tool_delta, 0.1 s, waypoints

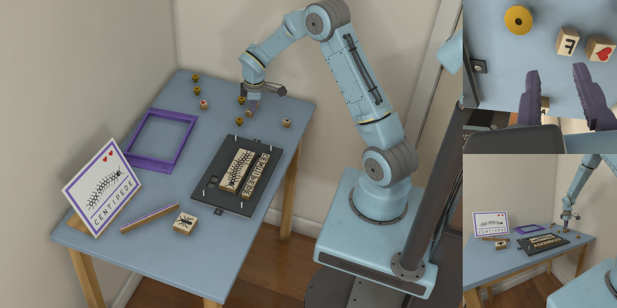R 71 1264 1439, 0 100 -1, -1 1 100, 31. Base. Camera 1331, 0 72 70, 100 0 0

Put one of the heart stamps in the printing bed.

R498555511499499537500 B500500500
